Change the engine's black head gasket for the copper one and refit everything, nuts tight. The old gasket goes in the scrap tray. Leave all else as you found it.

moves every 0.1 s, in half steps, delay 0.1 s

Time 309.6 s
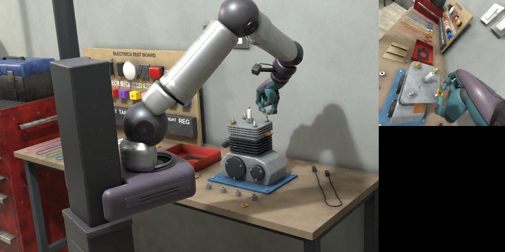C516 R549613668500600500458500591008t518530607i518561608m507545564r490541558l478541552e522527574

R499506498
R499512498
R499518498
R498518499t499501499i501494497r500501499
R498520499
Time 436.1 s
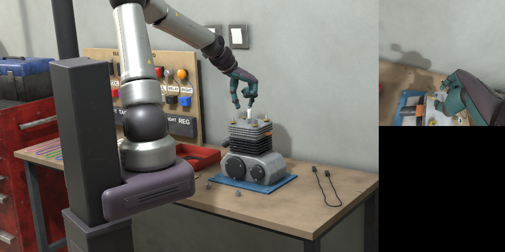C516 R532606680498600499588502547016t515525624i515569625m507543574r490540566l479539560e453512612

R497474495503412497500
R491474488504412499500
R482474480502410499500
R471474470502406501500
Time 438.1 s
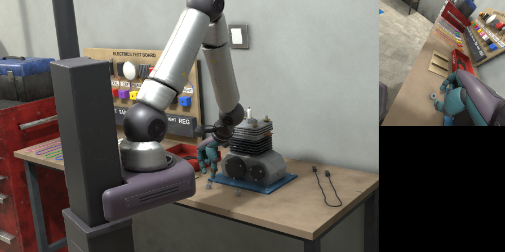C516 R499654651500600499443500582016t515525624i515569625m507543574r490540566l479539560e504519603

hold
hold
hold
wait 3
R502498499
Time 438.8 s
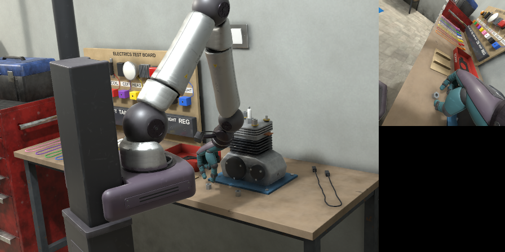C516 R499657651500600500443500582016t515525624i515569625m507543574r490540566l479539560e507522604

hold
hold
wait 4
R498516501
R495532503
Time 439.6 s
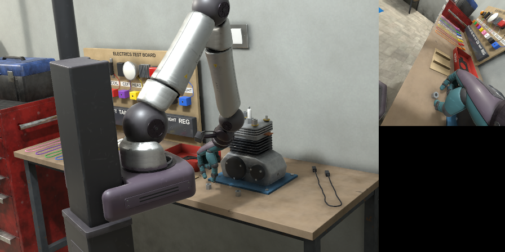C516 R499657652500600500443500582016t515525624i515569625m507543574r490540566l479539560e507522604

R495540503
R496536501t500504500i500496500
R498524499
Ri500496500
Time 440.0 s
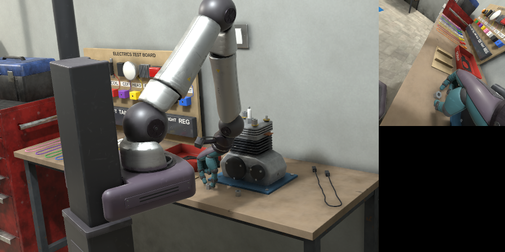C516 R499662652500600500443500582015t516526624i515568625m507543574r490540566l479539560e512527606

Rt499503500i500496500
Rt499503500i500496500
Rt500503500i501495500
Rt500503500
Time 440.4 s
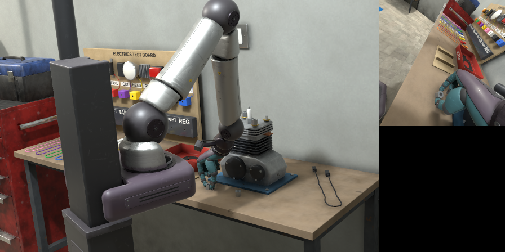C516 R498664652500600500443500582008t515530624i515564625m507543574r490540566l479539560e513528606

Ri500497499
Rt501506499i501493498m500501498r500500498l500500498
Rt501510497i502489496m500500497r500500497l500500497
Rt501510497m500500497l501500497
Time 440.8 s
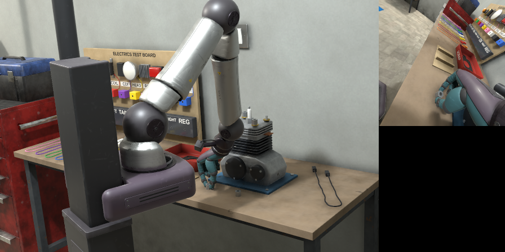C516 R498664652500600500443500582005t515532624i515561625m507543574r490540565l479539559e513528606

Rt501510497i502489497m500500497r500500497l501501497
Ri501490497m500500497r500500497
Rt501510497m500500497l500500498
Rm500500497r500500497l500500498
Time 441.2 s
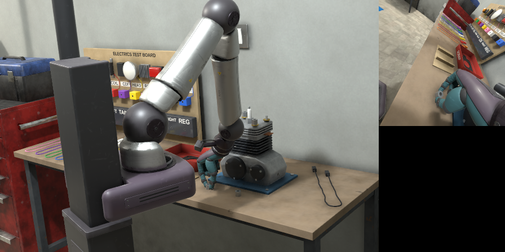C516 R498664652500600500443500582004t515533624i516560625m507544570r490540561l479540555e513528606

hold
Rm500500497r500501497l500501498
R499492498
R499480498m500500497l500501498
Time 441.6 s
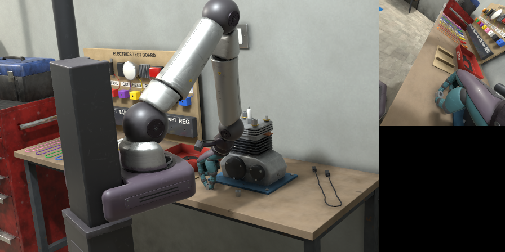C516 R498664652500600500443500582004t515533624i516560625m507544566r490541558l479540553e513528606

R499458498m500501498r499501499
R499436498500498500500
R499406498500496500500
R499374498500494500500m500501499r500501499l500501499
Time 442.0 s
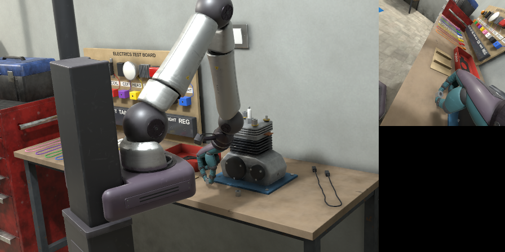C516 R498657652500600500442500582005t515533624i516560625m507545563r490542557l478541551e509524605

R499348498500492500500
R499332496500490500500
R502326499500490500500
R512326505500490500500
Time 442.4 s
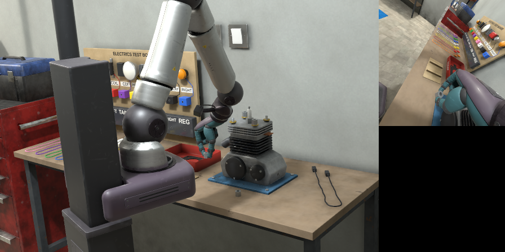C516 R498634653500600500439500579005t515533624i516560625m507545563r490542556l478542551e491511596

R524344514498476501500
R542374524498452501500
R560414538498424501500e543520546
R577450550498406501500
